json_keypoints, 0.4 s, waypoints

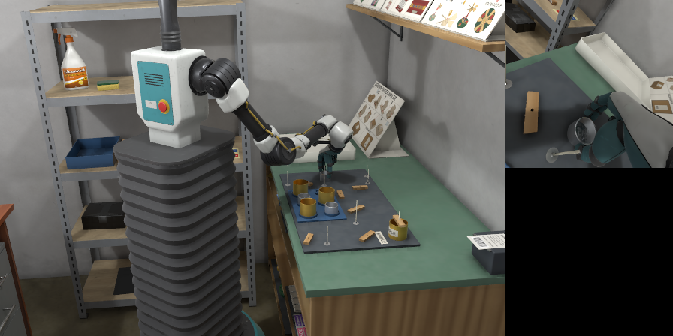R 527 -288 44, 0 0 -100, 64 77 0, 51, tips 15 15 124, 24 81 125, 6 81 125, -10 40 65, -21 39 59. Base. Camera -1217 -1194 850, 75 55 -37, 58 -81 -3
{"arm": {"points": [526.6, -288.3, 163.9, 504.1, -315.3, 43.8, 549.2, -260.8, 43.9], "thumb": [15.3, 15.1, 124.3], "index": [23.5, 80.9, 125.5], "middle": [6.3, 80.6, 125.0], "ring": [-9.7, 40.2, 64.8], "little": [-21.2, 39.0, 58.7]}, "base": [0.0, 0.0, 0.000]}

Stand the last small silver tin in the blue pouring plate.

{"arm": {"points": [525.9, -288.4, 154.9, 503.3, -316.1, 34.8, 549.2, -260.5, 34.9], "thumb": [15.4, 13.1, 124.3], "index": [23.5, 79.9, 125.5], "middle": [6.3, 80.6, 126.0], "ring": [-9.7, 40.2, 65.8], "little": [-21.2, 39.0, 59.7]}, "base": [-0.1, -0.1, 0.000]}
